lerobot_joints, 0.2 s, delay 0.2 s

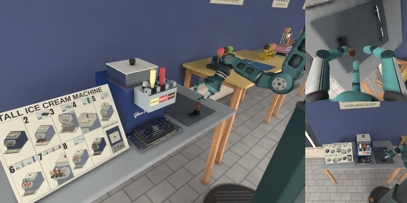R joints -32 2 99 36 -98 43, 370 274 848, 39 38 -84, 90 -33 27, 45, tips 0 -31 152, 27 15 152, -27 16 152. Torso joints 751. Base. Camera -566 617 1312, 88 -7 -47, -5 -100 5
{"j1.pos": -31.7, "j2.pos": 2.0, "j3.pos": 99.0, "j4.pos": 35.6, "j5.pos": -97.7, "j6.pos": 43.4, "grip.pos": 31, "thumb_x.pos": 0.0, "thumb_y.pos": -30.8, "thumb_z.pos": 152.0, "index_x.pos": 26.8, "index_y.pos": 15.5, "index_z.pos": 152.1, "middle_x.pos": -27.0, "middle_y.pos": 15.6, "middle_z.pos": 152.2, "t1.pos": 750.7, "forward.pos": 0.0, "left.pos": 0.0, "turn_left.pos": 0.0}

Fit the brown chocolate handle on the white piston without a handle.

{"j1.pos": -31.9, "j2.pos": 1.8, "j3.pos": 97.0, "j4.pos": 35.3, "j5.pos": -95.7, "j6.pos": 42.2, "grip.pos": 25, "thumb_x.pos": 0.0, "thumb_y.pos": -26.8, "thumb_z.pos": 152.0, "index_x.pos": 22.8, "index_y.pos": 13.5, "index_z.pos": 152.1, "middle_x.pos": -23.0, "middle_y.pos": 13.6, "middle_z.pos": 152.2, "t1.pos": 750.6, "forward.pos": 0.1, "left.pos": 0.0, "turn_left.pos": 0.0}
